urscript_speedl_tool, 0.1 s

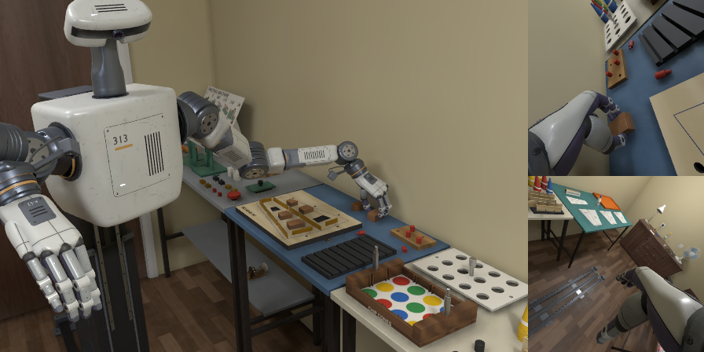R -290 382 634, 0 100 0, 76 0 -65, 96, tips 15 -12 123, 21 106 124, 4 106 125, -13 107 122, -28 104 102. L 336 725 1613, 15 98 16, -72 0 70, 29, tips 15 -24 124, 24 -68 125, 6 -69 125, -10 -41 63, -21 -39 57. Base. Camera 751, -2 34 94, 100 5 0

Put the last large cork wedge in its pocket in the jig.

speedl(in_tool([0.000, 0.000, 0.000, 0.00, 0.00, 0.00]), a=5) # right
rq_move(0) # right
set_thumb([0.000, 0.000, 0.000]) # right
set_index([0.000, 0.000, 0.000]) # right
set_middle([0.000, 0.000, 0.000]) # right
set_ring([0.000, 0.000, 0.000]) # right
set_little([0.000, 0.000, 0.000]) # right
speedl(in_tool([-0.007, 0.000, -0.028, 0.00, 0.00, 0.00]), a=5) # left
rq_move(217) # left
set_thumb([0.000, 0.000, 0.000]) # left
set_index([0.000, 0.000, 0.000]) # left
set_middle([0.000, 0.000, 0.000]) # left
set_ring([0.000, 0.000, 0.000]) # left
set_little([0.000, 0.000, 0.000]) # left
set_base([0.000, 0.000, 0.00])
